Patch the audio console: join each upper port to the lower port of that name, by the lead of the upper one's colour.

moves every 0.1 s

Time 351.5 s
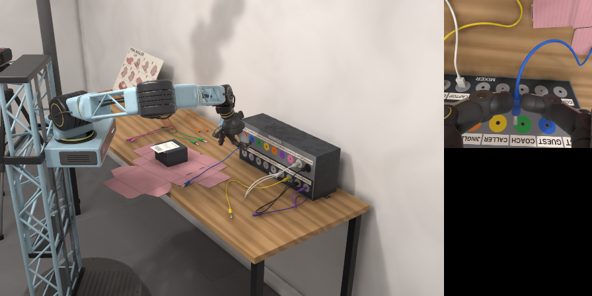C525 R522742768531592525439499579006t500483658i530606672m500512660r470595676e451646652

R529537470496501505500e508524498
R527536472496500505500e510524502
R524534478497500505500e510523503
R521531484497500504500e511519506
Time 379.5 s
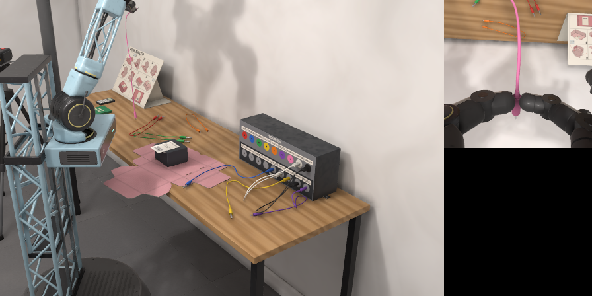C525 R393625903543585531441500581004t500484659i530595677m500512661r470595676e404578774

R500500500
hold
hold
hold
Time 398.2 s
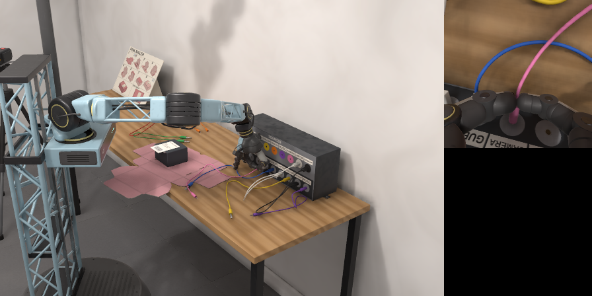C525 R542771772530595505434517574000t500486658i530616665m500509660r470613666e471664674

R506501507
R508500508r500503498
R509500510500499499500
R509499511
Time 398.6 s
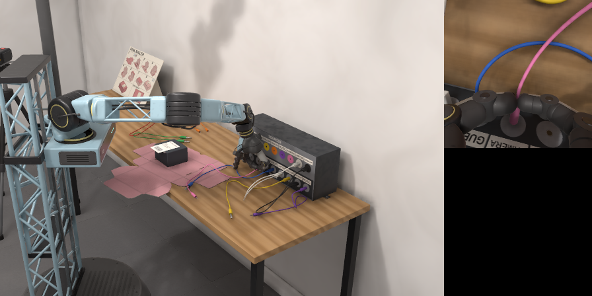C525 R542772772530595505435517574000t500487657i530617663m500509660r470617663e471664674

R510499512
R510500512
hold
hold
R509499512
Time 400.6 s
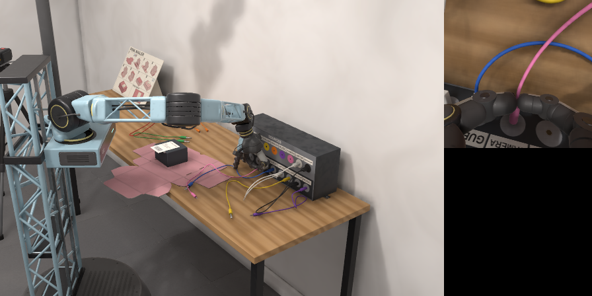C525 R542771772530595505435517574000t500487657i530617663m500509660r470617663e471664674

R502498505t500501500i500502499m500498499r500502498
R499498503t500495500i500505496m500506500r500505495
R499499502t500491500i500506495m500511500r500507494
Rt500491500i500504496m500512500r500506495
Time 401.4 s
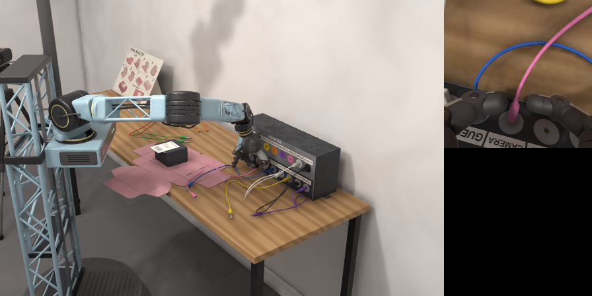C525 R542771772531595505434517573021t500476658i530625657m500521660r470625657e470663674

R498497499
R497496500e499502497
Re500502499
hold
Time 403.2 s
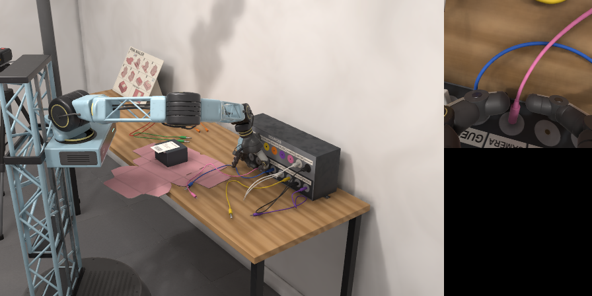C525 R542771772531595505434517573018t500478658i530625657m500519660r470625657e470664674

Rt500504500m500495500
Rt500503500m500495500
Rt500503500m500495500
Rt500503500m500495500
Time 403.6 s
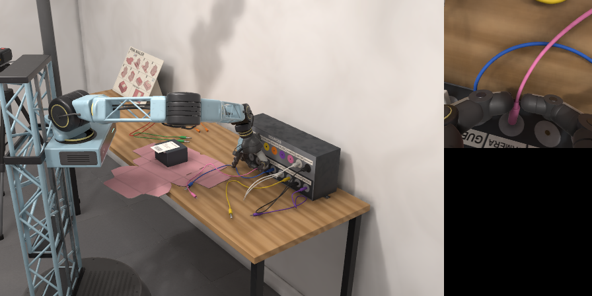C525 R542772772531595505434517573006t500483658i530625657m500513660r470625657e471664674

Rt500504500m500495500
Rt500504500m500499500
Rt500503498i500498501m500494497r500499501
Rt500511493i500495504m500482489r500493506
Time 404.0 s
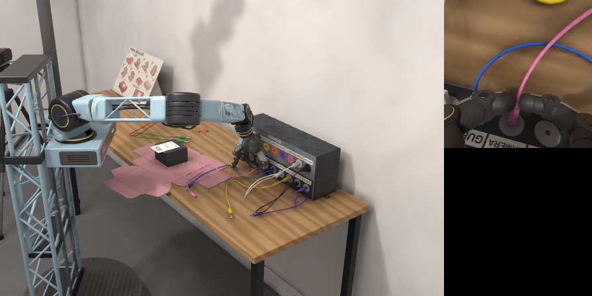C525 R542772772531595505434517573002t500485658i530625657m500511661r470625657e471664674

Rt500517488i500493506m500472480
Rt500518487i500492506m500471478r500493506
Rt500518488i500492506r500492506
Ri500492506m500472479r500492506
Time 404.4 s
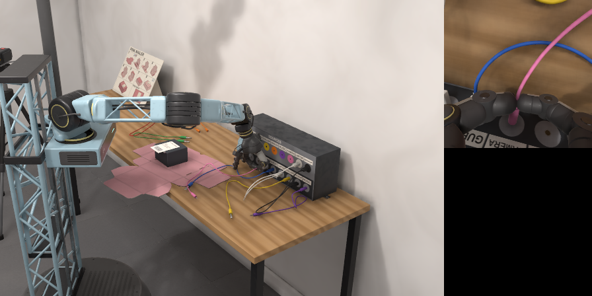C525 R542772772531595505434517573000t500487657i530617663m500508659r470618663e471664674

Ri500492505r500492506
Ri500492505r500492505
R500500500t500518488i500492505r500492505
Ri500492505
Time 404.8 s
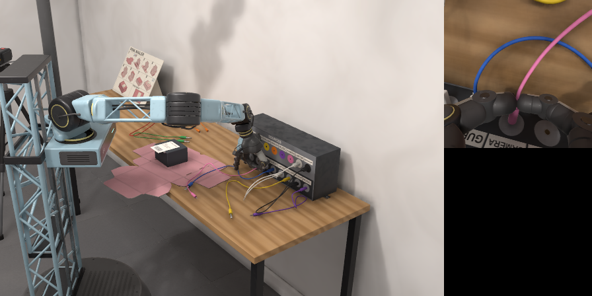C525 R542771772530595505434517573000t500487657i530610668m500508659r470606671e470664673

R501500500i500492505r500493504
R502500502i500492505
R504501503i500492505
R506501505i500492505r500497501
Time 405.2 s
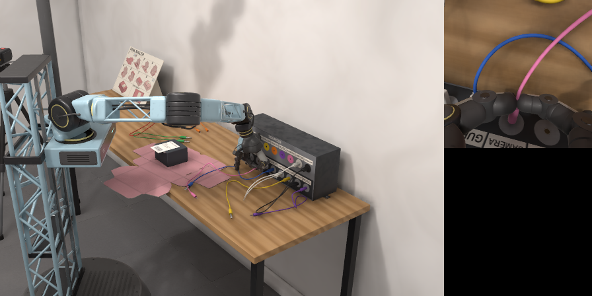C525 R542771772530595505434517573000t500487657i530607670m500508659r470600674e471664674

R508502507
R508502508i500492505r500498501
R507503507i500492504r500497501
R508503507
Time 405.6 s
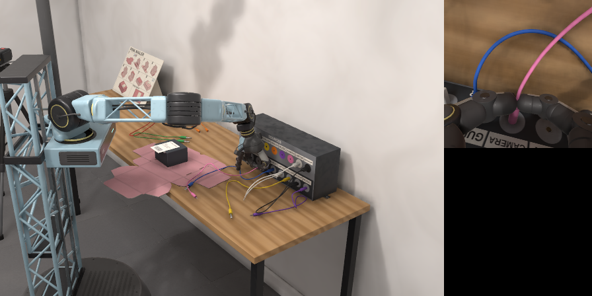C525 R543771773529596506434516573000t500487657i530605671m500508659r470598675e471664675

R508504508
Re504504507
R508502509
R508501509t500518489i500491504r500499500
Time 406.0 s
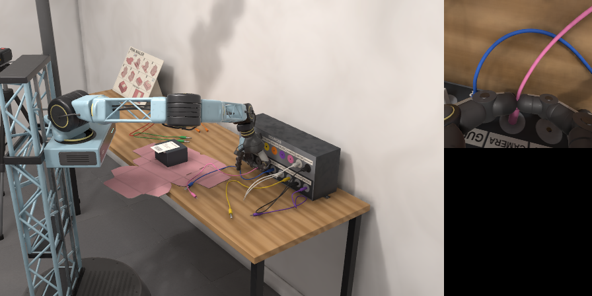C525 R543771773529596506434515573000t500487657i530605671m500508659r470595676e471665675

hold
R508500509
R508500508
hold
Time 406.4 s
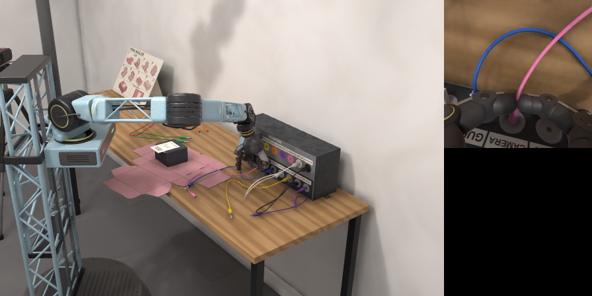C525 R543771773529596506434516574000t500487657i530603672m500508659r470594676e471665675

hold
R506500506
R504500505i500496502m500472480r500501500
R501500503t500512492i500501500m500481486r500508496
R499500502t500500498i500508495m500498496r500517491
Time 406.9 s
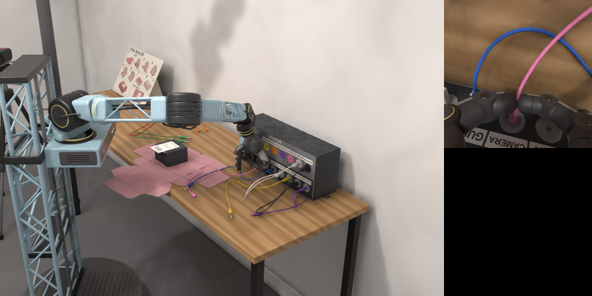C525 R543771773530595506434516574000t500487657i530603672m500508659r470595676e471664674

R499500502t500492501i500515491m500511501r500522487
R499501502t500490501i500515490m500513501r500517489
Rt500490502i500513491m500514502r500514490
R500500499t500494501i500510492m500506501r500510492
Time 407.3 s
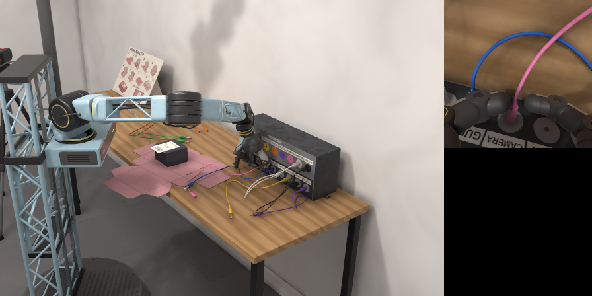C525 R543771774530595505434517573018t500478658i530618662m500520660r470618662e471664675

R500499498t500498500m500501500
R499498498t500501500e499502497
R497497500i500501499
R497496500
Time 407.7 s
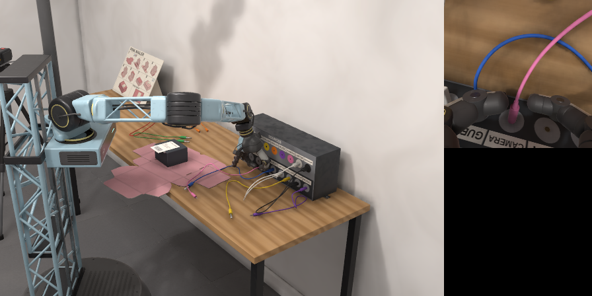C525 R543771773531595505434517573021t500477658i530625657m500521660r470624657e471664674

hold
R500499499
hold
hold
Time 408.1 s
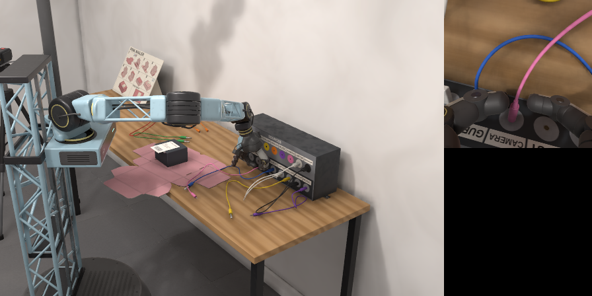C525 R542770773531595505434517573020t500477658i530624657m500521660r470625657e470663674

R499497499
R497493498
R493487496
R489483493e492488490
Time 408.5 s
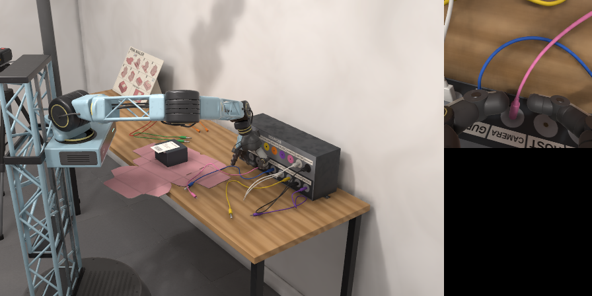C525 R541767772531595505434517573020t500477658i530624657m500521660r470625657e469661673

R483479488e488485485
R477478483500501501500t500499500m500501500e484482480
R474479481500503501500e482480479
R473483482501506501500e482481481
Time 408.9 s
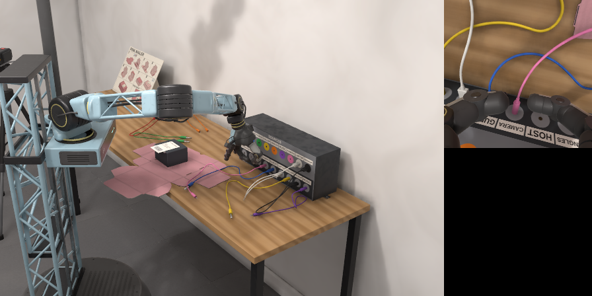C525 R534760767531595505435517574021t500477658i530624657m500521660r470625657e463654665

R474490484501510501500e485485485
R475495486501514501500e489491488
R477499488501517501500
R478502489502518502500
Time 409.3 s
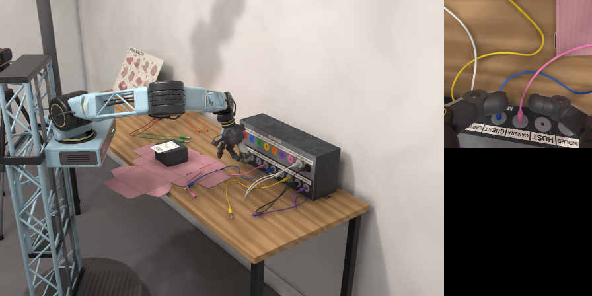C525 R522756760530595501450515585022t500476658i530624657m500522660r470625657e458649660

R479503489502519501500e495496495
R478503489502519501500e495498494
R478502490502519501500e495498495
R478502490502519501500e495498495
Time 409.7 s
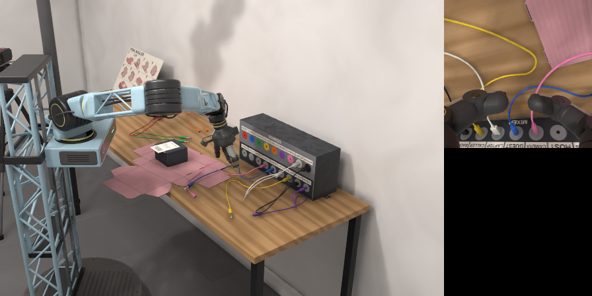C525 R513757755529596496474511596022t500476658i530624657m500522660r470625657e456648657

R479503489502519501500e495498494
R479503489502519501500e495498494
R478503490502519500500e495499494
R478502490502518500500e494499493
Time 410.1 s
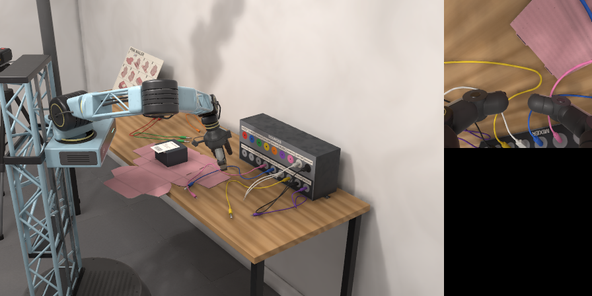C525 R504758750527596492502508600022t500476658i530624657m500522660r470625657e454647654

R479502490502518500500e494498492
R479503489502519500500e495499494
R479503489502519499500e495500494
R478503490502519499500e495501494
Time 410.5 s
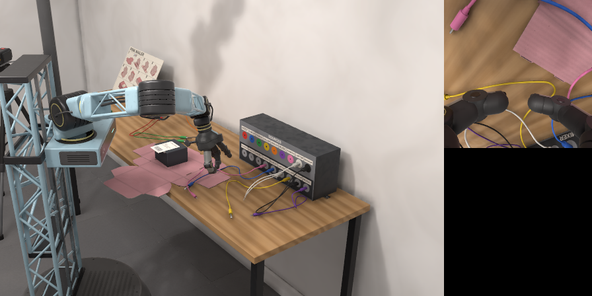C525 R495759746525596488528504596022t500476658i530624657m500522660r470625657e451647652

R478502489502519499500e494501493
R479502489502519500500e494501493
R479502489502518499500e494501493
R478503490502518499500e495501494
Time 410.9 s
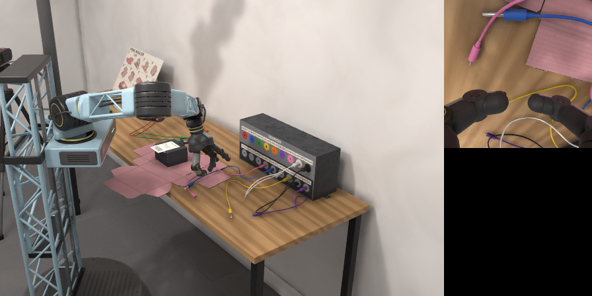C525 R486760741523596485553501585022t500476658i530624657m500522660r470625657e448647648

R478503490502519499500e495501494
R478503489501519499500e495502494
R478503489501519499500e495502494
R479503490501518498500e495502494
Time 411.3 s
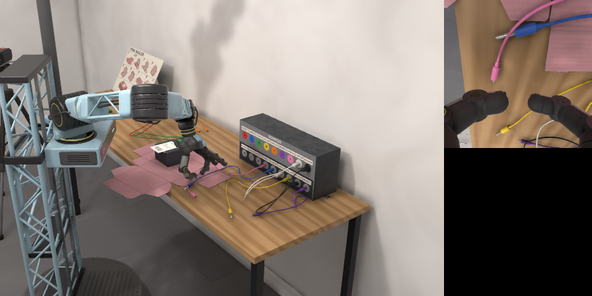C525 R477761737520596481574497568022t500476658i530624657m500522660r470625657e446648646

R481502491501516498500e496502495
R483502492501514499500e496503495
R488501494500510500500
R492501496500507500500
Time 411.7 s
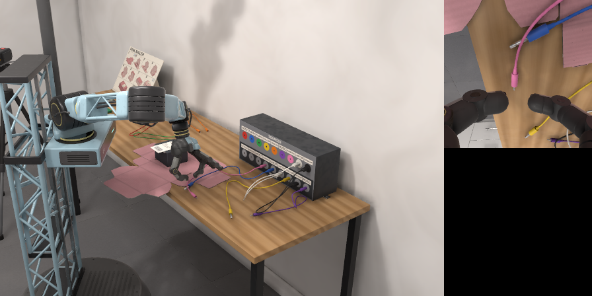C525 R471762734519596479585495552022t500476658i530624657m500522660r470625657e444649643

hold
hold
hold
R502505499
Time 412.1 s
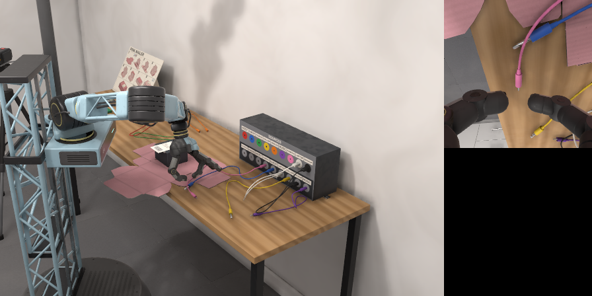C525 R470762733518596478587495549022t500476658i530624657m500522660r470625657e444649643

R503511497500499500500
R505520496e504515498
R506525496500498500500e505520497
R505527497e507521500
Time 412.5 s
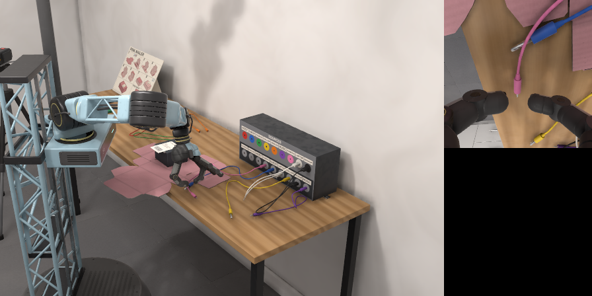C525 R471768732518596478587495549022t500476658i530624657m500522660r470625657e446654643

R503525498e507518501
R501520499e505515499
R500515499e503512499
R499509499e502508500
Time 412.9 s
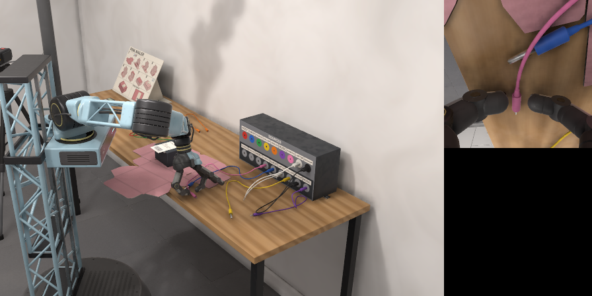C525 R472778731518596479586495550022t500476658i530624657m500522660r470625657e448660643

R500506500
hold
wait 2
Rt500501501m500498500
R501501499t500505501m500495500
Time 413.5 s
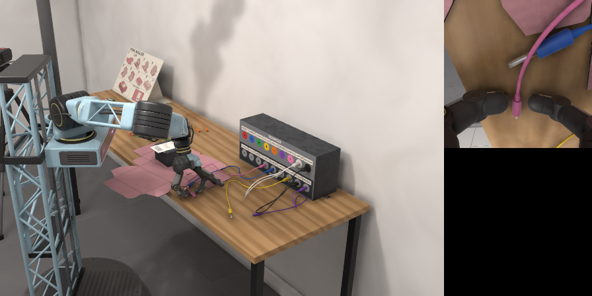C525 R472779731518596479586495550022t500477657i530625657m500522660r470625657e448661643

hold
Rm500495500
R500502500t500503500m500495500
Rt500503500m500495500
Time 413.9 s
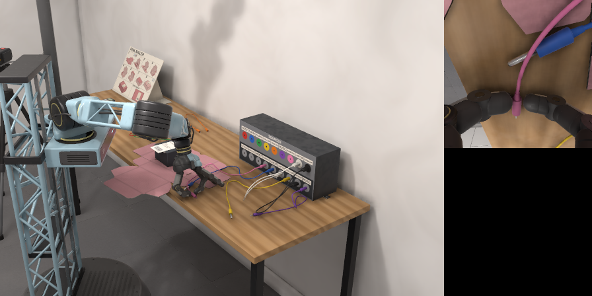C525 R472779731518596479586495551012t500481658i530625657m500517660r470625657e448661643

Rm500495500
Rt500503501m500495500
Rt500500499i500499501m500497499
Rt500501499i500496504m500496497r500496503
